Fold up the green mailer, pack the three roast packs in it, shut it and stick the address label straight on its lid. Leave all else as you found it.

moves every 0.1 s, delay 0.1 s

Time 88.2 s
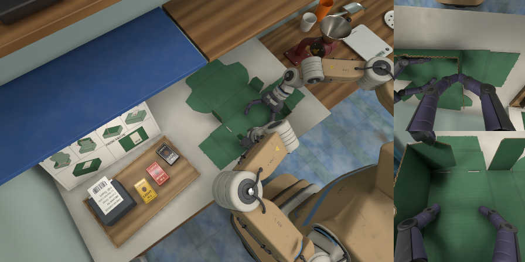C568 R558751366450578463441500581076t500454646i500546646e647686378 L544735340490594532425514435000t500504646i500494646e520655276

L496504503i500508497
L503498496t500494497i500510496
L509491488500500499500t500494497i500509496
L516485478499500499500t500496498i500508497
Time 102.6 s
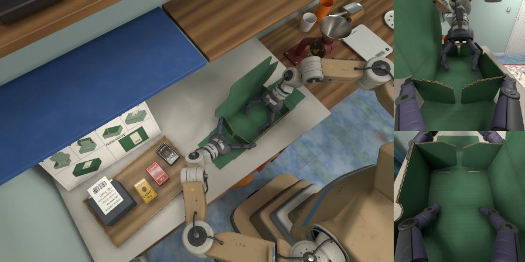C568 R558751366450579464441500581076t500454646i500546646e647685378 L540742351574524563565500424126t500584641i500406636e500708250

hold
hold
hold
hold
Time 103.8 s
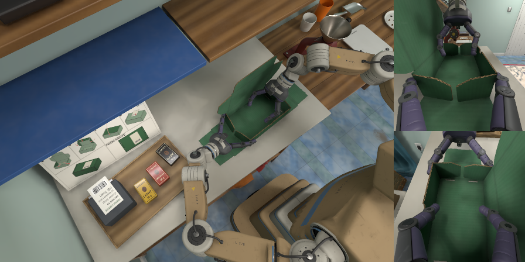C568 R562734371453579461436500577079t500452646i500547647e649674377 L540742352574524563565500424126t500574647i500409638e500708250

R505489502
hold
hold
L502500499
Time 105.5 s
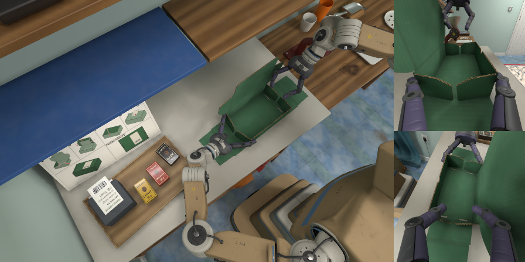C568 R581722387451580465427485567046t500469646i500531647e666664381 L540743352573524564566500425126t500574646i500410640e499707250

R540503530518481510500t500505500
R535505526519481510500t500508498i500489497
R530507524520481510500t500504500i500496500
R525508520520481509500t500509497i500490496
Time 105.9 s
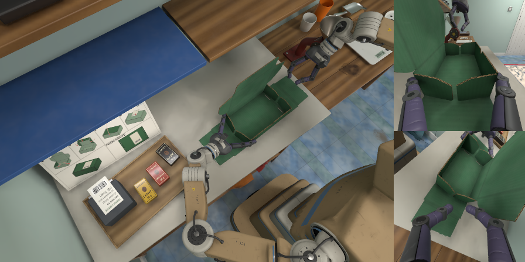C568 R597723400447580472417458537022t500480646i500519646e681664383 L540743352573524564566500425126t500575646i500410640e499707250

R521510517521480509500t500516493i500478490
R518515514521481508500t500503499i500496499e516503500
R516523513519482508500t500506498i500491497e515509502
R511533508513488505500t500492504i500511505e509520506
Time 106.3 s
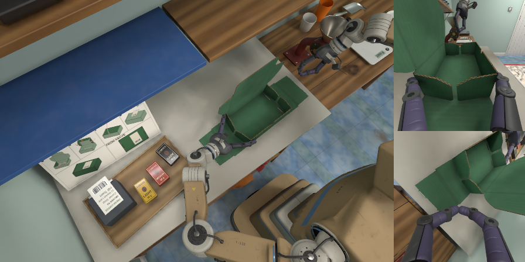C568 R607730409442579482420440491000t500491643i500506642e693666383 L540743352573524564566500425126t500575646i500410640e499707250

R505538503506495502500
R502527500502499501500i500510504
R501511499
R501502499
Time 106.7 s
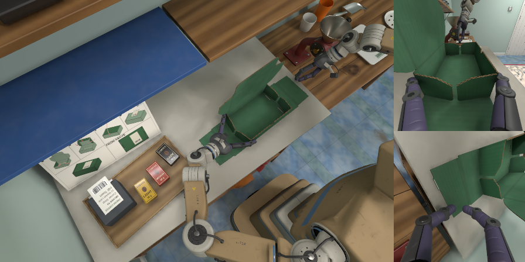C568 R609743411440579484424438480014t500484646i500515646e694673385 L540743352573524564566500424126t500575646i500411640e499707250

hold
hold
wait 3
R499498498
hold
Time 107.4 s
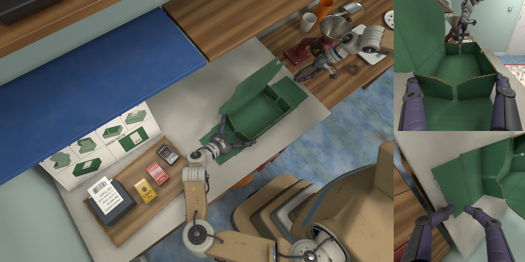C568 R609744411440579484424438480015t500484646i500516646e694673385 L541743352573524564566500425126t500575646i500411640e499707250

hold
hold
R506501498501511500500
R511504498501521500500
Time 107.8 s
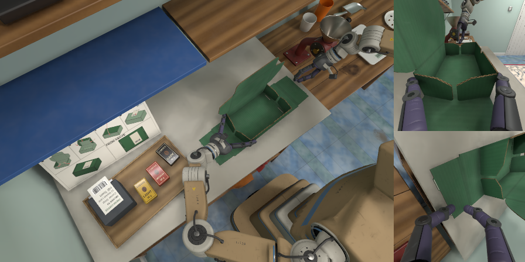C568 R609744411440579485423438482015t500484646i500516646e697674385 L540743352573524564566500425126t500575646i500411640e499707250

R510508498500517500500
R504512499
R498511498
R495508495
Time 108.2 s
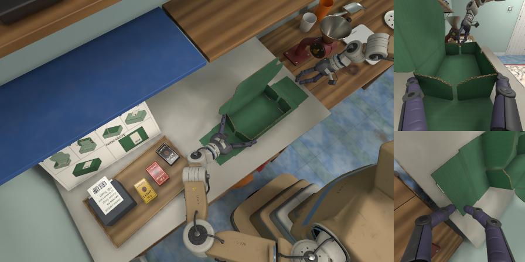C568 R612748411439579497421439497015t500484646i500516646e702676384 L541743352573524564566500425126t500575646i500411640e499707250

R493504493
R492501492
R491500491500498500500t500497501
R490500490500497501500
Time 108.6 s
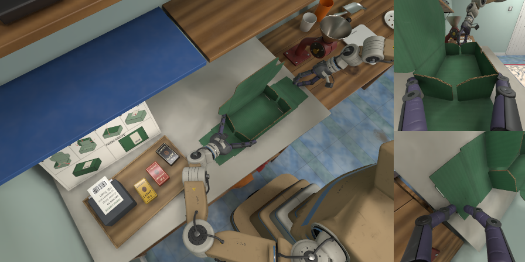C568 R610750410439579498421439496014t500485645i500516646e700677385 L540743352573524564566500425126t500575646i500410639e499707250

R492498492499497501500
R494494494t500499501 Lt500497501i500510506
R496491495t500501501
R498490496e497493499 Li500511507
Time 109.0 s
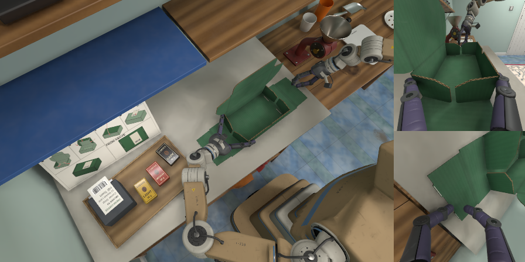C568 R608749408439579496421439494020t500479647i500516646e699676385 L540743352573524564566500425126t500575646i500408638e499707249

R505492502500501501500t500507499
R511496507500503501500t500508498
R511500507t500507498
R506502503t500505499
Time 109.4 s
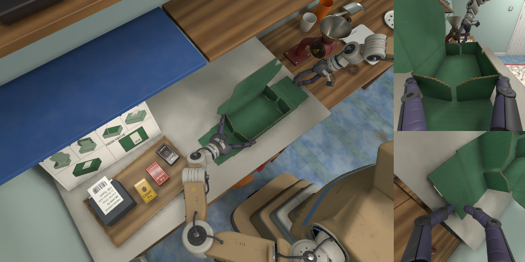C568 R610746410439579497421439496017t500482647i500516646e701675384 L540743352573524564566500425126t500575646i500409639e499707250

Rt500500499
Rt500498500
hold
hold
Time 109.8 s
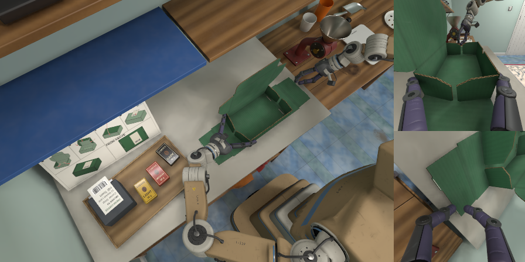C568 R611747411438579497421438496015t500484646i500516646e702675384 L541743352573524564566500425126t500575646i500411640e499707250

R501504497500502500500
R501509495500503500500
R497507493500502500500
R492501492
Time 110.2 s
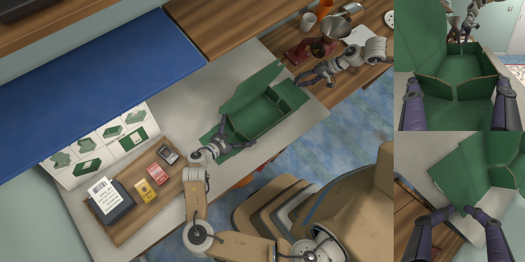C568 R611750409438579499421438499014t500485645i500516646e702677384 L541743352573524564566500425126t500575646i500411640e499707250

R492497492t500498501
R494493493
R495490494500498500500
R495486494500497501500t500503500
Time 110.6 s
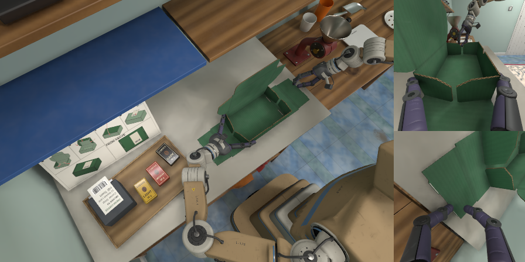C568 R609748408439579499421439498020t500479647i500516646e701676384 L540743352573524564566500425126t500576645i500411640e499707250

R493483493499497501500t500506499
R491482492499496501500t500508498
R488483490499495501500t500510497
R485486488499494501500t500511497
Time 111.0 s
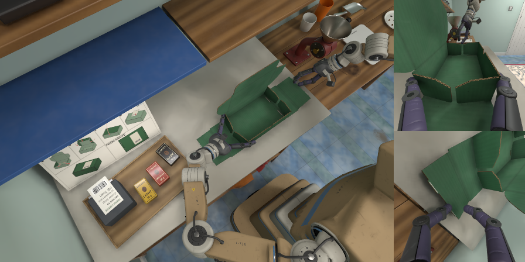C568 R607742407439579497421439495022t500477648i500516646e700673384 L540743351573524564566500425126t500576645i500410639e499707249

R483488486499493501500t500511497
R481491485500493501500t500510498
R480495485500494501500t500506499
R483498487499496501500e484497501
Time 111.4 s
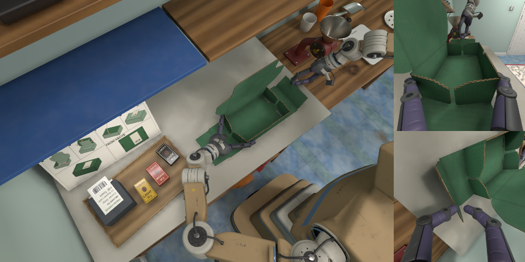C568 R601736401440579491422439487008t500491643i500516646e695670384 L539743351572524565567500425126t500575645i500407638e499707249

R501495498499501501500t500496502
R519492509500506501500t500496502
R527498514500509501500t500496502
R526506514500510500500t500497501
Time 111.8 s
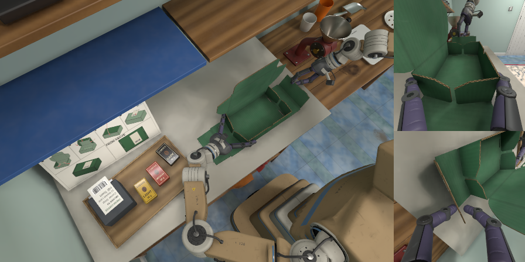C568 R604736403439579494422438492013t500486646i500516646e698670383 L541743352573524564566500425126t500575646i500409639e499707250

R522513511500508500500t500498501
R516517507500505500500t500498500
R510514503
R505509501
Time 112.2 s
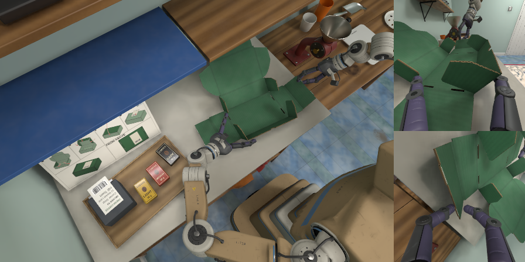C568 R611742407438579499421438499016t500484646i500516646e704673383 L541743352573524564566500425126t500572647i500418644e499707250

R501504499
hold
hold
hold
L487482494t500494499i500520502
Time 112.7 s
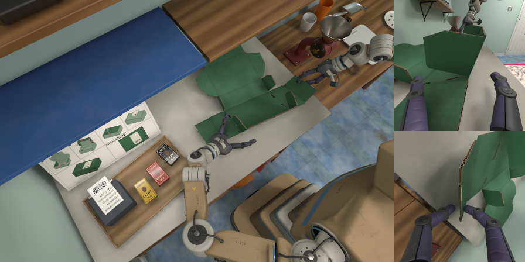C568 R612743407438579499421438499016t500483646i500516646e704675383 L541743352573524564565500424126t500572647i500418644e499707250

L475464490499500501500t500491499
L475454497496502505500t500491499
L481451508494503508500t500493499i500508498
L489450519492504510500t500494500i500510500
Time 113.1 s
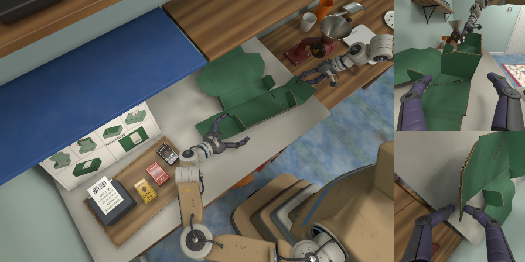C568 R612743407438579499421438499016t500483646i500516646e704674383 L531728351573529562564500423107t500562646i500439647e498695251

L499455524491504511500t500495500i500512500
L515466530492504510500t500494500i500505500
L531482534494503509500t500493500i500504500
L540493535495502508500i500501500
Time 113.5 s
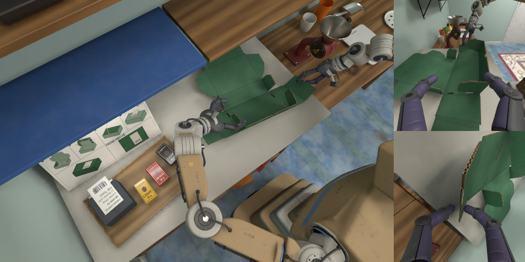C568 R612743408438579499421438499016t500483646i500516646e704674383 L532713360572544554560500420090t500556646i500449647e503681264

L541501533495502508500t500498501i500513500
L534516526493503510500t500500499i500503500
L527530519492504512500t500498500
L518540511492505514500
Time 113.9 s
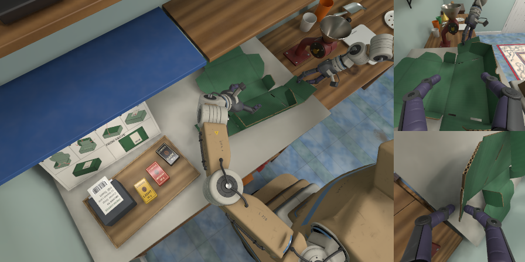C568 R612743408438579499421438499017t500483646i500516646e704674383 L547715374568558546556500417078t500551647i500456647e516674283

L509544503492505514500t500498500
L505540497494504511500
L503532494496503508500i500499500
L503527492497503506500
